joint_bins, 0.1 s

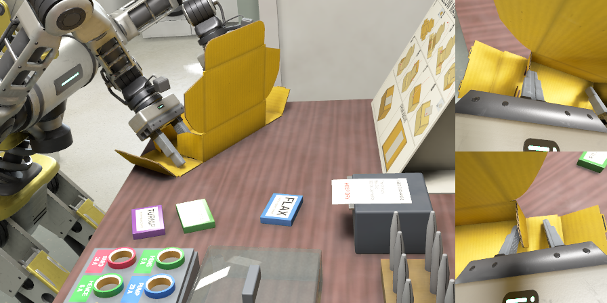R joints 137 4 -121 129 -97 71 -42, 372 -55 839, 62 -20 -76, -31 -95 0, 48. L joints 120 48 -104 120 90 -71 55, 446 141 892, 43 -14 -89, -31 -95 0, 0. Torso joints 227. Base. Camera 793 -1135 1377, -27 86 -42, 96 25 -9

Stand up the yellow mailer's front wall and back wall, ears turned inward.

128 128 128 128 128 128 128 52 128 128 128 128 128 128 128 0 128 128 128 128
